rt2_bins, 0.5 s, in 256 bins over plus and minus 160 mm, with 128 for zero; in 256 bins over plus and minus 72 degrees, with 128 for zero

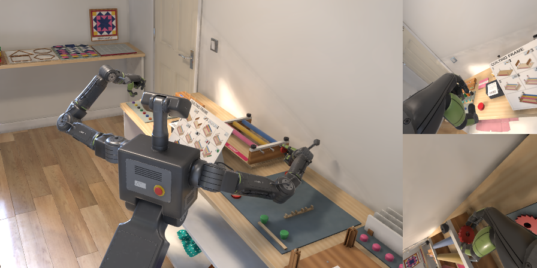R 695 -364 890, 58 81 0, 43 -31 -85, 39, tips 15 19 124, 24 73 125, 6 73 125, -10 43 56, -22 42 51. L 441 359 1136, 40 -12 -91, -88 24 -42, 16, tips 17 -26 107, 17 -69 108, 6 -44 74, -10 -40 66, -22 -39 60. Base. Camera -1182 -676 1857, 83 35 -44, 41 -91 6

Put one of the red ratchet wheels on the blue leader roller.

0 132 135 127 128 128 128 190 128 128 128 128 128 128 128 128 128 128 128 128 128 128 128 128 128 128 128 128 128 213 128 128 128 128 128 128 128 128 128 128 128 128 128 128 128 128 128 128
